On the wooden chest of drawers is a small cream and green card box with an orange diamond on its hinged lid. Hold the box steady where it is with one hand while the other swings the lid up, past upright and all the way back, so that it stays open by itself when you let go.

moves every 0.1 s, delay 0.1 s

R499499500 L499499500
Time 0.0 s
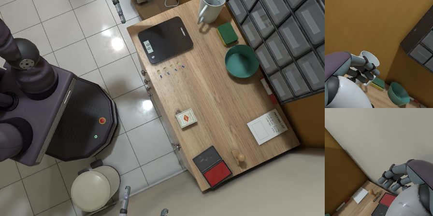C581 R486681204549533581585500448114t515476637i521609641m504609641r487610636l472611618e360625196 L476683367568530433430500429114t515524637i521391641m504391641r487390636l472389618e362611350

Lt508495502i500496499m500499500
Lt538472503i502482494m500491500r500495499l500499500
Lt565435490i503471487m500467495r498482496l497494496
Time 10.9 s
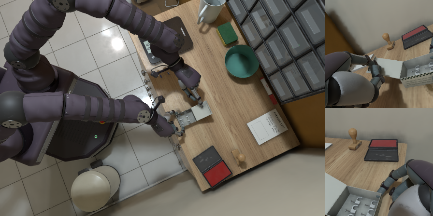C581 R518740271556579525541500409037t515505640i515577640m507538565r491536558l477535552e399647271 L529737300521592467427537558000t534412606i530383640m505469567r491471561l478470557e432639351

hold
L499499499
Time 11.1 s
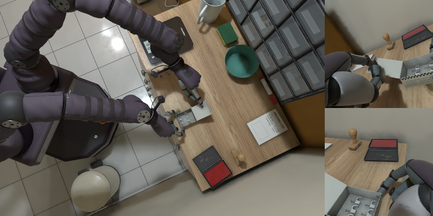C581 R518740271556579525541500409037t515505640i515577640m507538565r491536558l477535552e399647271 L529737300521592467427537558000t534412606i530383640m505469567r491471561l478470557e432639351

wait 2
L497496499
Rt500508500i500492499 L495492498
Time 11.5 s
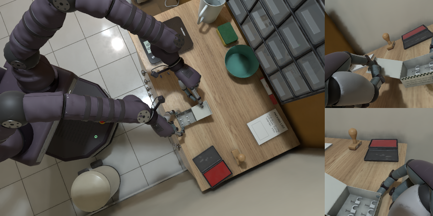C581 R518740271556579525541500409037t515505640i515577640m507538565r491536558l477535552e399647271 L529737300521592467427537558000t534412606i530383640m505469567r491471561l478470557e432640351

Rt500503500i500497500 L493487497
Rt500499500i500501500 L491483497
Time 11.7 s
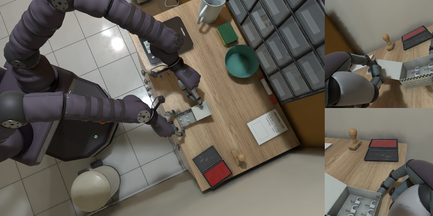C581 R518740271556579525541500409038t515505640i515577640m507538565r491536558l477535552e399647271 L528735300521592467427537558000t534412606i530383640m505469567r491471561l478470557e431639351

Rt500497500i500503500 L490480504
R498498499t500495500i500505500 L490477512
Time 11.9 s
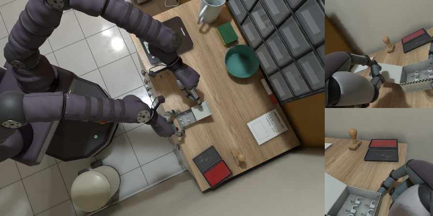C581 R518740271556579525541500409040t515503640i515579641m507538565r491536558l477535552e399647271 L526731300522592467427538558000t534412606i530383640m505469567r491471561l478470557e428636351

R495494498t500485500i500516500m500498506r500498505l501498504 L490475524
R492489497t500488500i500513500m500497509r500496508l501497507 L489476533
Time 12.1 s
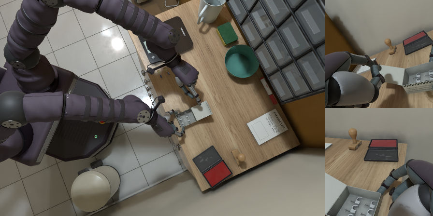C581 R517740271556579525541500409045t515500640i515582641m507538566r491536558l477535552e399647271 L525728302522592467427538558000t534412606i530383640m505469567r491471561l478470557e426634351

R487482495m500497509r500497508l501497507 L488479540
R483477493t500499500m500500507r500499506l500499505 L488481542
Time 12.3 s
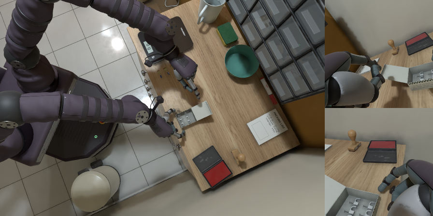C581 R516738270556579525541500409059t515490640i515593641m507535573r491533564l478532558e398646271 L523724309522592467427538558000t534412606i530383640m505469567r491471561l478470557e423632353

R477471492t500501500m500500505r500500504l500500503 L487484542
R473467492l500500502 L487485542
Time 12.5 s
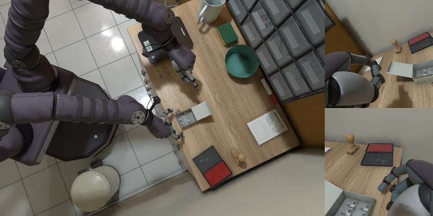C581 R513734269557579525541500409059t515490640i515593641m507535577r491532568l478532561e396642270 L521721317522592467427538558000t534412606i530383640m505469567r491471561l478470557e419630355

R470465495m500500502 L488487539
R469466496r500500501l500500501 L490489535
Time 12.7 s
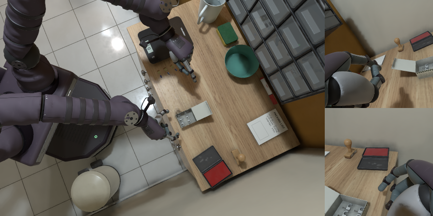C581 R508727268557579525541500409058t515491640i515593641m507535579r491532569l478532562e391636268 L519718325522592467427538558000t534412606i530383640m505469567r491471561l478470557e416628357

R471469497 L492492528
R474473499 L494494521
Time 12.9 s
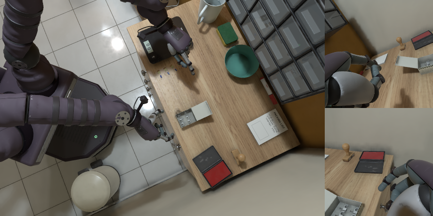C581 R502721267557579525541500409058t515491640i515593641m507535580r491532570l478532562e385631266 L518717331522592467427538558000t534412606i530383640m505469567r491471561l478470557e414627359

R478479500 L496495512
R483485500
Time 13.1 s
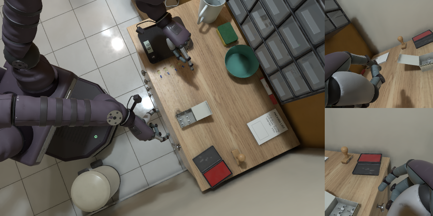C581 R498717267557579525541500409058t515491640i515593641m507535580r491532570l478532563e380626264 L517716335522592467427538558000t534412606i530383640m505469567r491471561l478470557e413627360

R489491500
hold
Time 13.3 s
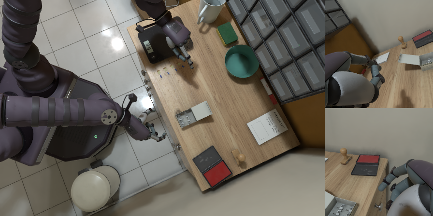C581 R495714267557579525541500409058t515491640i515593641m507535580r491532570l478532563e377624263 L517715335522592467427538558000t534412606i530383640m505469567r491471561l478470557e412627360

hold
hold
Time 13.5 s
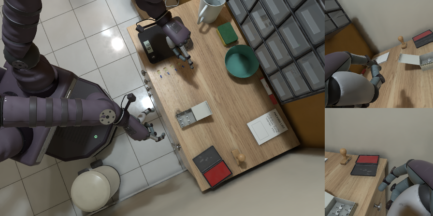C581 R494714267556579525541500409058t515491640i515593641m507535580r491532570l478532563e376623263 L517715335521592467427537558000t534412606i530383640m505469567r491471561l478470557e413627360

hold
hold
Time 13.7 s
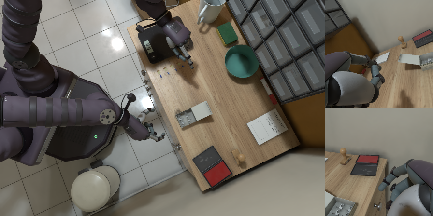C581 R494714267556579525541500409058t515491640i515593641m507535580r491532570l478532563e376623263 L517715335521592467427537558000t534412606i530383640m505469567r491471561l478470557e413627360

hold
hold
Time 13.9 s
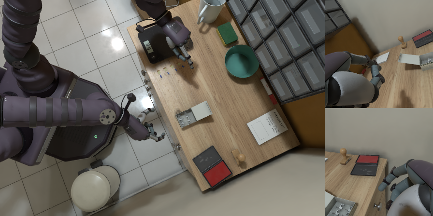C581 R494714267556579525541500409058t515491640i515593641m507535580r491532570l478532563e376623263 L517715335521592467427537558000t534412606i530383640m505469567r491471561l478470557e413627360

hold
hold
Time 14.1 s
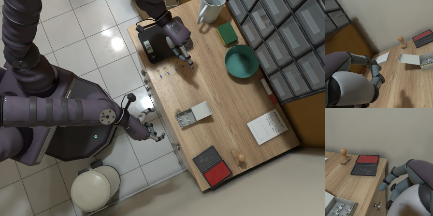C581 R494714267556579525541500409058t515491640i515593641m507535580r491532570l478532563e376623263 L517715335521592467427537558000t534412606i530383640m505469567r491471561l478470557e412627360

done
